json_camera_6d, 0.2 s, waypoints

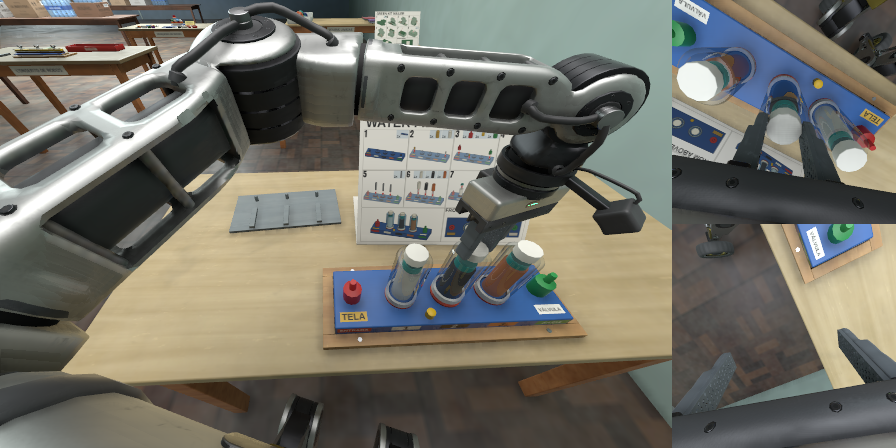R 491 100 231, 0 69 72, 17 -71 68, 110. L 216 35 358, 0 70 72, -94 23 -23, 34. Base. Head 15 46. Camera 463, 0 -70 -72
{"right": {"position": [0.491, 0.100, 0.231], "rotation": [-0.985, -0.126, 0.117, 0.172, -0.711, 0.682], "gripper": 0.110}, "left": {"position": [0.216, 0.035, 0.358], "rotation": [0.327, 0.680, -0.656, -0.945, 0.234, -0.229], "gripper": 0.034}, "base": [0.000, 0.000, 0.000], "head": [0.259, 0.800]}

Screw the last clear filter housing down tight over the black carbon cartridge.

{"right": {"position": [0.491, 0.100, 0.230], "rotation": [-0.985, -0.126, 0.117, 0.172, -0.711, 0.682], "gripper": 0.110}, "left": {"position": [0.216, 0.036, 0.356], "rotation": [-0.128, 0.716, -0.686, -0.992, -0.086, 0.095], "gripper": 0.026}, "base": [0.000, 0.000, 0.000], "head": [0.258, 0.799]}
